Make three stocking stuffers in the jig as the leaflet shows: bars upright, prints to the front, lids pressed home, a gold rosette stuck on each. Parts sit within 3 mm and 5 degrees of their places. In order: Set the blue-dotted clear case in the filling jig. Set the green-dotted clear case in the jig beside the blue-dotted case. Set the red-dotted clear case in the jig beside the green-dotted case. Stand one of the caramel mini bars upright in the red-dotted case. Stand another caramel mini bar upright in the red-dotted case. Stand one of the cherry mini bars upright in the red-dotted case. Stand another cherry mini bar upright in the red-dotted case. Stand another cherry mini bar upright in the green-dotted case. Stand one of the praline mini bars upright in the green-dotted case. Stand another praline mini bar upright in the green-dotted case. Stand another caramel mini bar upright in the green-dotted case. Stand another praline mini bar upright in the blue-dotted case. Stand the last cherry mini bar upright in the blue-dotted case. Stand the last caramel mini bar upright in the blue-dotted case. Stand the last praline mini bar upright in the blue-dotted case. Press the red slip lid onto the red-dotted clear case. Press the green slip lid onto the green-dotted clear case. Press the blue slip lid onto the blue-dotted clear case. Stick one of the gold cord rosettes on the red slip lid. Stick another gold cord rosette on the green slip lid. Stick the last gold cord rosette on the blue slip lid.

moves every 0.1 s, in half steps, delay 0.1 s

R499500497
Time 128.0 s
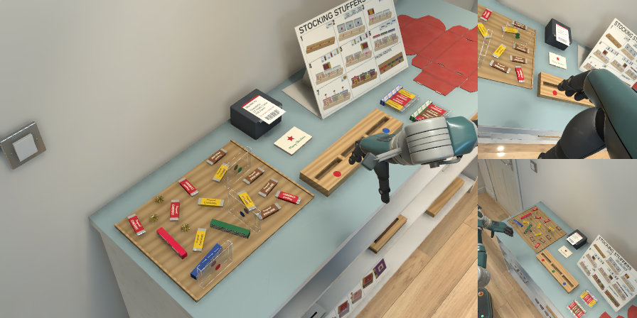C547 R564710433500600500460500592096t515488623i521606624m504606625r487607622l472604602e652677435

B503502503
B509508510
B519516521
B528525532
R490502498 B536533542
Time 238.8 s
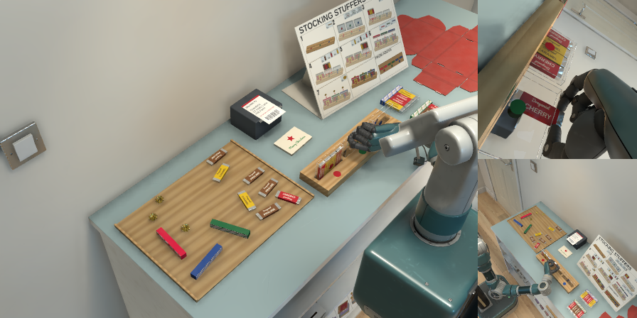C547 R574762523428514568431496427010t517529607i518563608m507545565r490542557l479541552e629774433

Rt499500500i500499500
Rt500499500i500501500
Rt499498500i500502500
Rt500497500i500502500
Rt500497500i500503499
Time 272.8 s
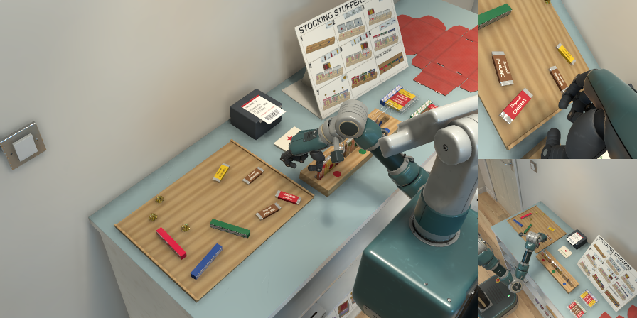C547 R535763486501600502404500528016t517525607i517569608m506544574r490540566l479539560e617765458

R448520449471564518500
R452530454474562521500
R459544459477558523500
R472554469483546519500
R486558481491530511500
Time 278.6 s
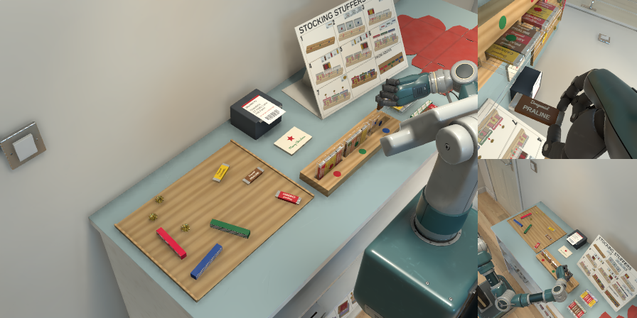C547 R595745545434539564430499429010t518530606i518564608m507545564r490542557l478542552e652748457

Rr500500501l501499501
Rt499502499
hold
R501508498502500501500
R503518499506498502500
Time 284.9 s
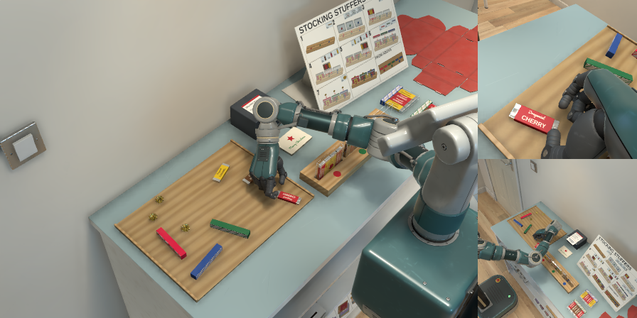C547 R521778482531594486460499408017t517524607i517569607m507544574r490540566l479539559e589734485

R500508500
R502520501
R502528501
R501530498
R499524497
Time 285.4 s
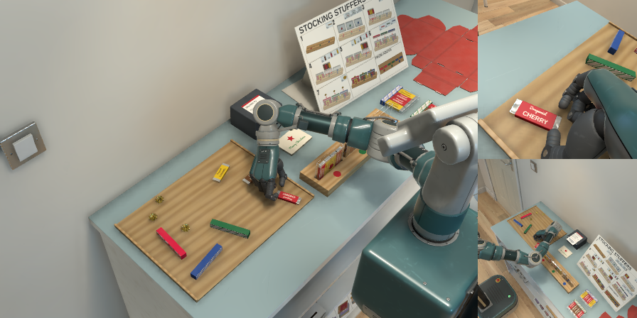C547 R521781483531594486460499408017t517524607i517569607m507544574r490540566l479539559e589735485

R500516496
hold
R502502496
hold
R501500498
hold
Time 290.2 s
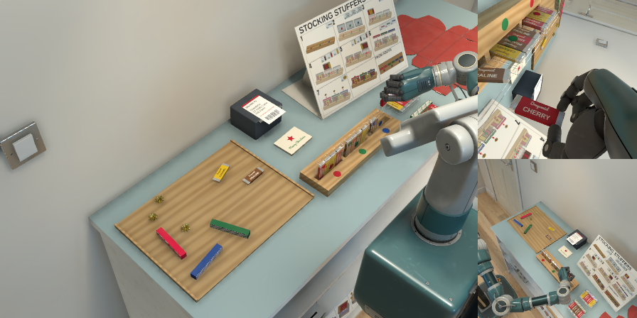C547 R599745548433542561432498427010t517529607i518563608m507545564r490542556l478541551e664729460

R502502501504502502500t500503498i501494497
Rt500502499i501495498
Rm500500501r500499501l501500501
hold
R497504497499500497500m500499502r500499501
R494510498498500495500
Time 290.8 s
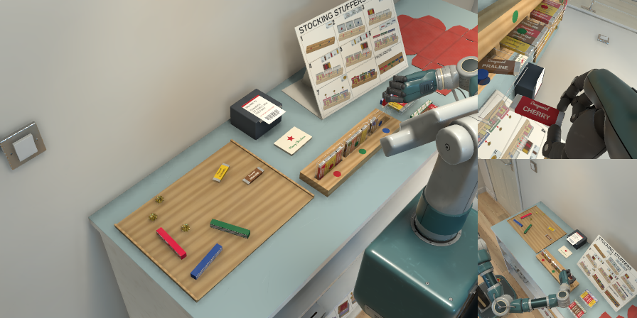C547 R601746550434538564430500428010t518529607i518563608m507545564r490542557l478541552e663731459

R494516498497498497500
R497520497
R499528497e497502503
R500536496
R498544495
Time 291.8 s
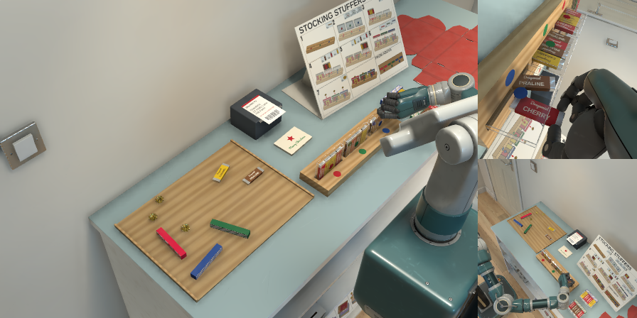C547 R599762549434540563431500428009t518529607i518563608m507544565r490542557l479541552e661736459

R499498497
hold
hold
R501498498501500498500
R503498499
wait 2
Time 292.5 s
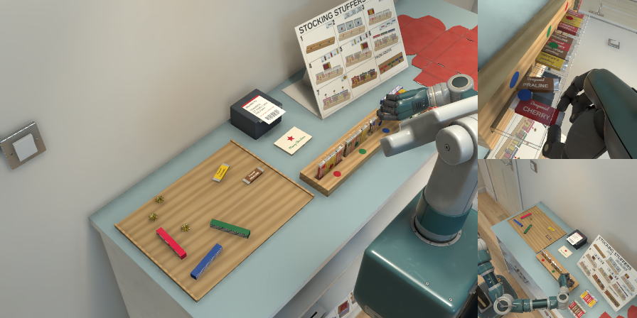C547 R599763549434541563431500428009t518529607i518563608m507544565r490542557l479541552e661736459

R500496496
hold
hold
Rt500501499i501498499
Rt499500500i500499500
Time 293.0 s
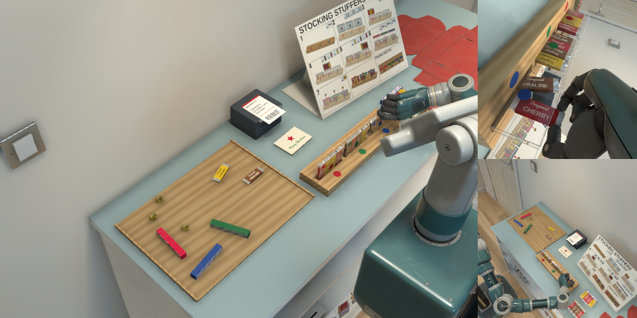C547 R599763549434541563431500428009t518529607i518563608m507544565r490542557l479541552e661736459

Rt500499500i500501500
Rt500498500i500502500
Rt500497500i500502499
Rt500496501i500503500
Rt500497500i499504500m500500502r500499502l500499501
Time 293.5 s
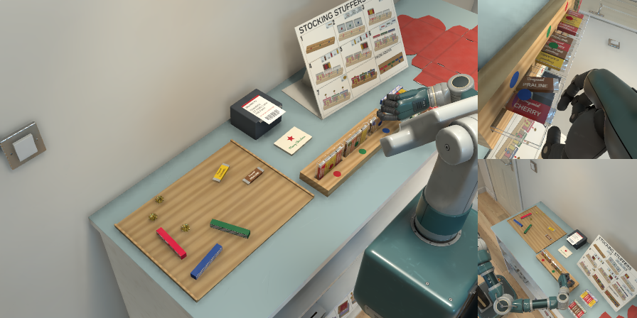C547 R599763549434541563431500428013t517527607i518566608m507544565r490542557l479541552e661736459

Ri499503500m500499505r500499504l500500503
Rm500500506l500499503
Rm500500506
R497488497r500500502l501498503
R495468496m500500503r500500502l501498503e507484503
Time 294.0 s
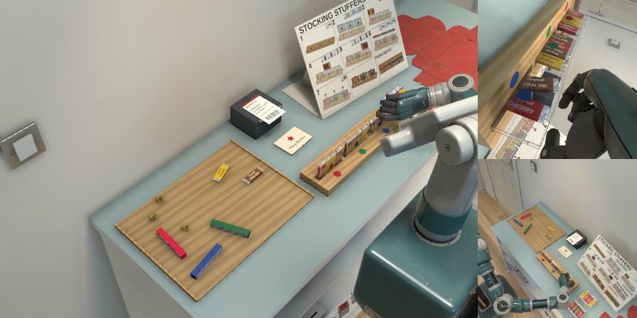C547 R599762549434541563431500428017t518524607i517569608m507544572r490541561l478540555e661736459

R472454488r500500502l501499503e510482502
R437456475r500500502e506490501
R402470465r500500502e498502499
R382488461r500500502l500500501e491506505
R373502457500500500500e486506512
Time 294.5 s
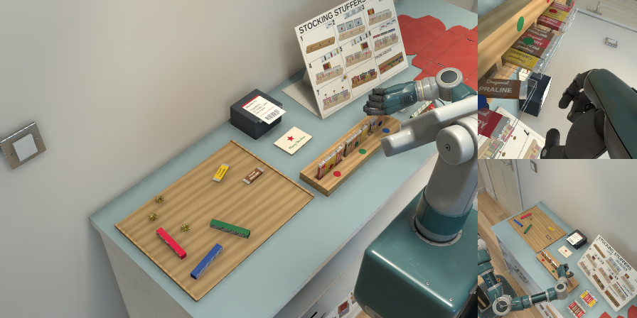C547 R588754546434541563431501428017t517524607i517569608m507544574r490541564l479539558e663733459

R371508456e481504520
R371508456499502497500e476500527
R371510456e469494537
R369510455497504497500
R371512456495506496500
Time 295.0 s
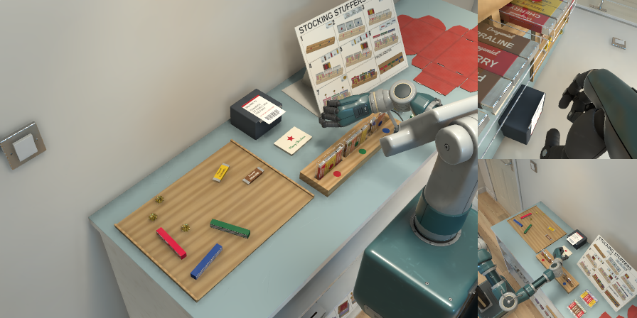C547 R553756535436543564430501429017t517524607i517569608m507544574r490541566l479539559e658733464

R377510458491510492500
R390512462484516487500r500499501
R401508467479522482500
R409508468472530479500e412534534
R414506472465536476500e392558524
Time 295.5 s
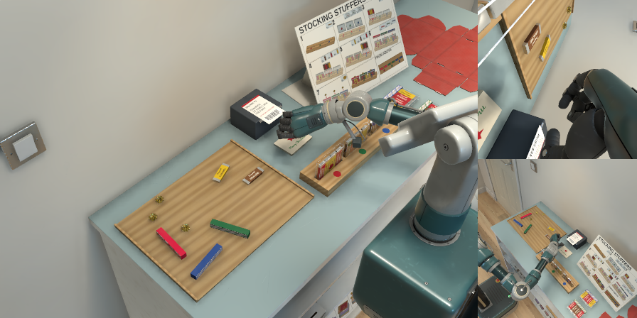C547 R525760526450557565421501438017t517524607i517569608m507544574r490540566l479539559e644729478

R420506474459542474500
R424502479456544475500
R431504477452544480500
R438506478448544484500
R443506480446546488500
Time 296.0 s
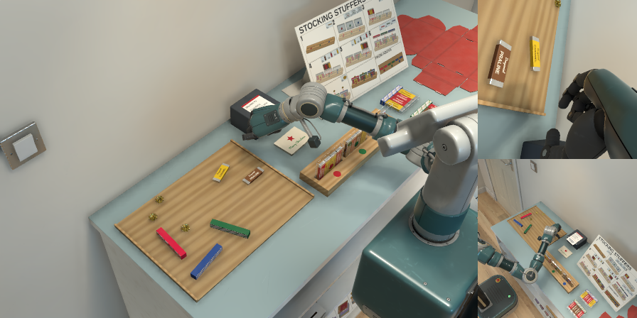C547 R507763520485586548405501469017t517524607i517569608m507544574r490540566l479539559e615740483

R444506483447546491500
R445508481448544495500
R445510481448544500500
R447514482447544506500
R449520482446546510500
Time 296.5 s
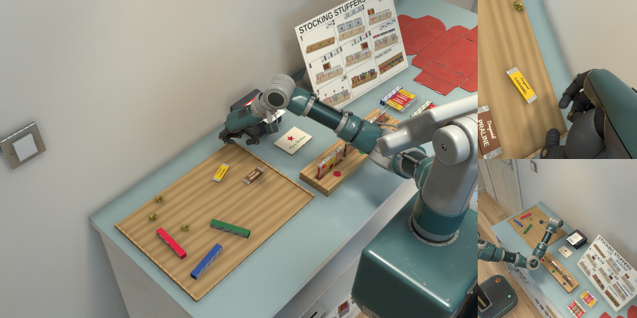C547 R494766514501600505400501508017t517524607i517569608m507544574r490540566l479539559e591741482

R455530483451542512500
R461540485458538512500
R476550490469528511500
R490552493481518509500
R499536497491510505500
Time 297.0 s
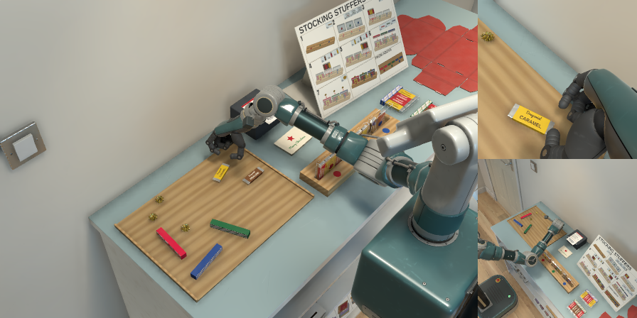C547 R484776510489595470408501538017t517524607i517569608m507544574r490540566l479539559e582745477

hold
hold
hold
R500508496502500501500
R501518494
R501526494502500501500
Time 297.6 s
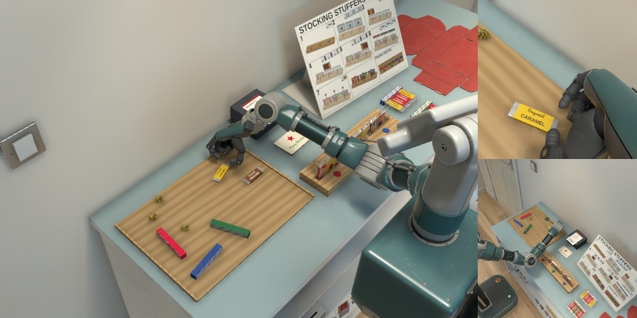C547 R484779510486594468409500541017t517524607i517569608m507544574r490540566l479539559e583748475

R500526496
R499522497
R499514497
hold
hold
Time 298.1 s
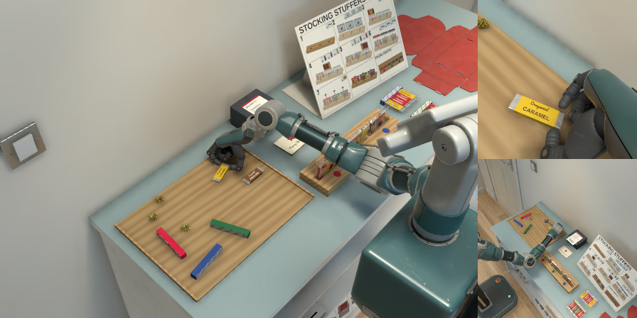C547 R483785509486594469409500541017t517524607i517569608m507544574r490540566l479539559e583750473

Rt500503500i501497500
Rt500505500i501495500
hold
Ri500495500
Ri500495500
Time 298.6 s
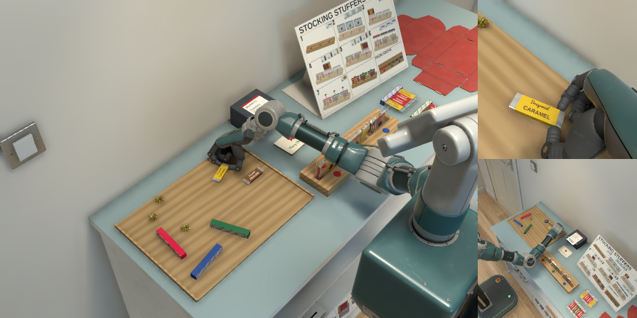C547 R483785509486594469409500541011t518528606i518565608m507544574r490540566l479539559e583750473

Rt499499499i500499499r500500499
Rt500502499i501497498m500500498r500501498l500501499
R502500496t500505498i501495497m500500497r500500497l501500497
R502496496m500500497r500500497l501501497
R501478498502498501500t500503499i501495499m500500497r500500497
R501452498502496501500t500502499i501496499m500500497r500500497l500500498
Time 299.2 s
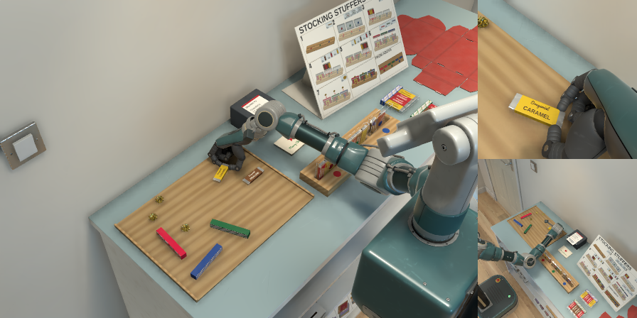C547 R484785509486594469409500541009t518529606i518563607m507544571r490540564l479539557e583750473

R507420499502492501500m500500497r500500497l500500498
R517400501502488501500m500500497r500500497l500500498
R544396510504476500500t500502499i500495498m500500497r500501498l500501498
R571406517508464501500t500503499m500500497r500501498
R596432524513456501500t500504498i501494497m500500497r500501498l500501498
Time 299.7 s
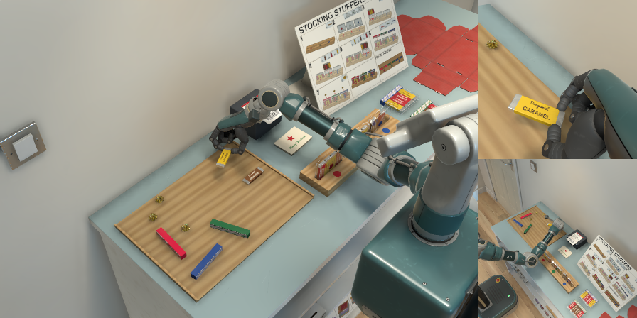C547 R487767510488595470405499532009t518529606i518563608m507544567r490540559l479540554e585744478

R609454525514452502500t500505498i501493497m500501498r500501498
R617470526516450503500t500506497i501492496m500501498l500501499
R617476526520450504500i502491496r500501499l500501499
R616480528525452507500r500501499
R616480528531456509500
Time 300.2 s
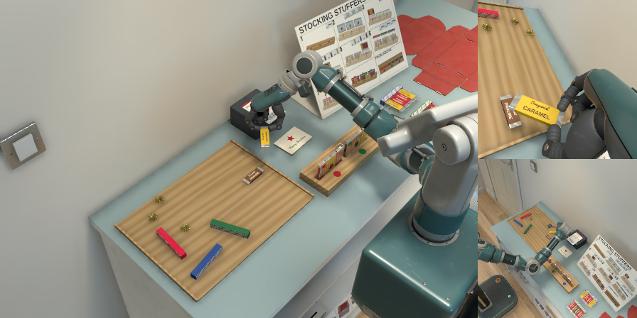C547 R514755518496598480400495492010t518529606i518563608m507545563r490542557l478541551e600738485

R615482525535458510500r499501499
R613482525539460515500
R611482526542464520500
R611482526543468523500
R610484523543472527500
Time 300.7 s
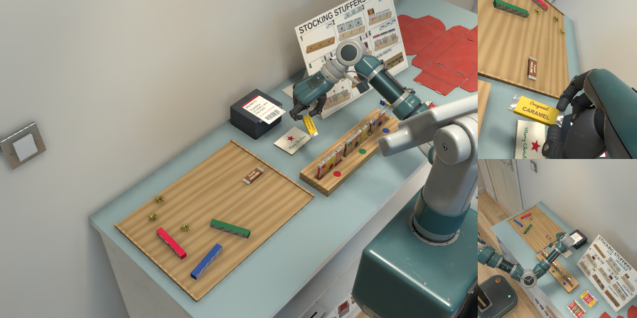C547 R542751526486599510411492456009t518529606i519563608m507545563r490543556l478542551e623735484

R607484524546476530500
R605486523547480533500
R605486523549484534500
R604488522548488536500
R603492524548490536500
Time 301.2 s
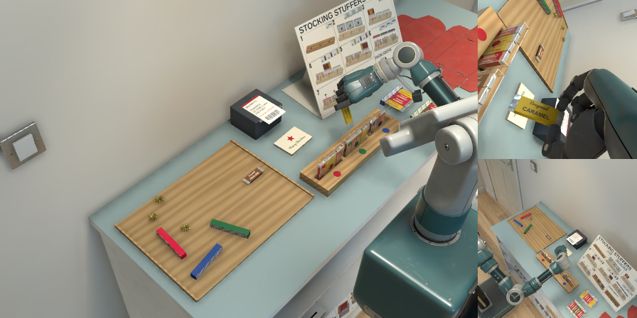C547 R569746534456580541424491436009t518529606i519563608m507545563r490543556l478542551e647737470

R595498523544490534500
R583504520540492533500
R558512512532496527500
R533520505524498521500
R511516500512498512500
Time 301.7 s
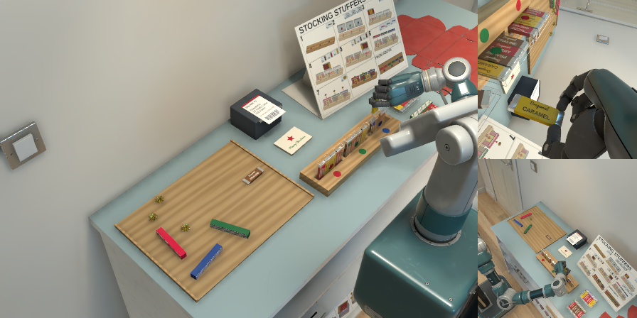C547 R590744541434545561430495428009t518529606i519563608m507545563r490543556l478542551e649751457

R503506499505500504500t500504498i500494497
Rt500502499i500496498
Rm500500501r500500501l501500501
hold
Rm500500502l501499501
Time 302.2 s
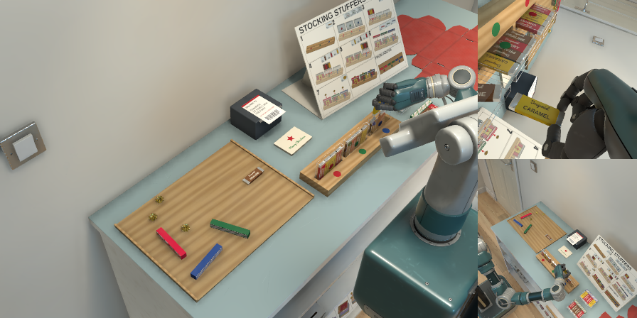C547 R592746541432538563431496428010t518529607i518563608m507545563r490543557l478542551e647753455

R499500497499500502500
R502500501493498512500
R505502504484496522500
R509504508477498527500
R511504509473500528500
R511506509471500527500
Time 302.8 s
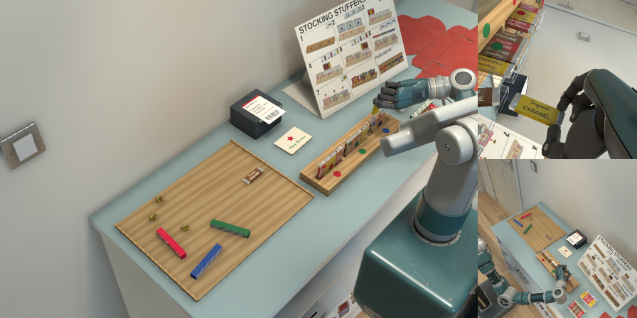C547 R592747543427535559433481428010t518529607i518563608m507545565r490543557l479541552e644754457

R511508509475500524500
R507514505485500515500
R504514500
R502512496
R502510496
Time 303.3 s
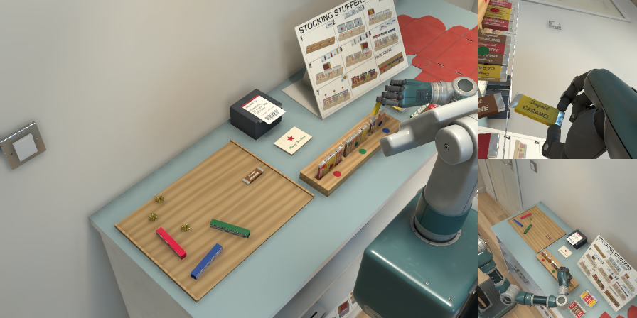C547 R594749545421532553439458433010t518529607i518563608m507545565r490543557l479541552e641755459

R501506498505500493500
R501504498512500488500
R494502493519500480500i501495498r500500501
R489504485525500476500
R484508480529500473500r500499500
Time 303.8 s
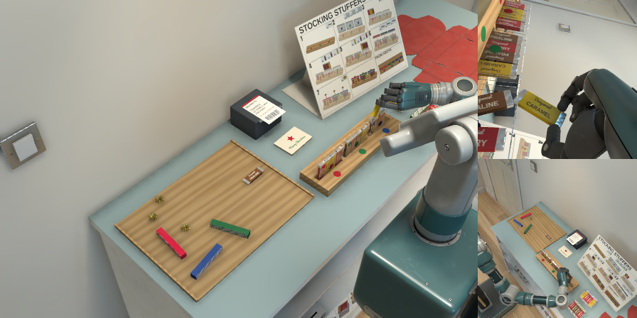C547 R594751545424533555436467431010t519529607i518564608m507545565r490543557l479541552e642755459

R484516480529500473500t499503498i501493497m500500499r500500499l500501500e518504477
R484530482525500476500t499505498i501492497m500500498r500501498l500501499
R487542484519500480500t500506497i502491496
R491550490512500488500
R495546496t501507497i502491496
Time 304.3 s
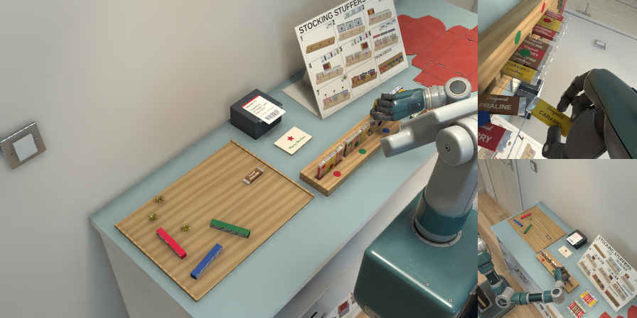C547 R591756541431536563432497427010t517529607i518564608m507545563r490543557l478542551e645757453

R496532498t500506497i501493497
R499510497t500503498i500496498
hold
Rm500500501r500499501l500500501
hold
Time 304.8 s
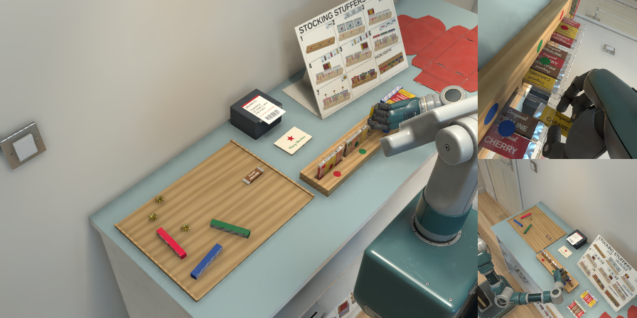C547 R591763541432536564432500427010t518529607i518563608m507545563r490543556l478542551e644759451

Rm500500502
R500498496502500501500l501499501
R500498496504500502500
R500498496504502502500
hold
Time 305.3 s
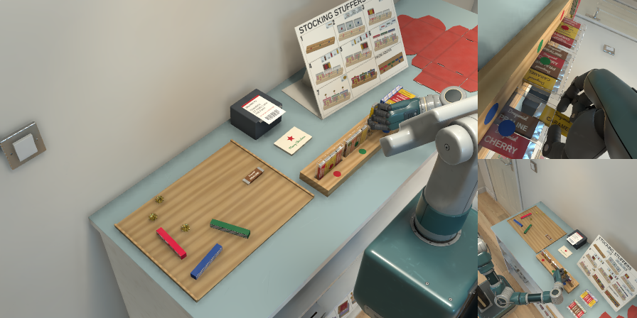C547 R591763541431534564432501427010t518529607i518563608m507545565r490542558l479541552e644759451

hold
R498500495
hold
hold
hold
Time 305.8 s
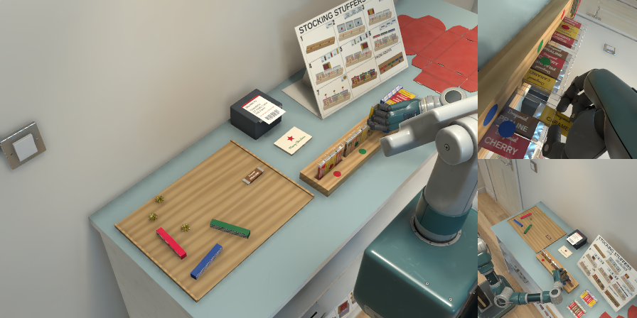C547 R591763540432534565431501427010t518529607i518563608m507545565r490542558l479541553e644759450

hold
R499490497
R499482497
R499472497
R500466496
R500464496
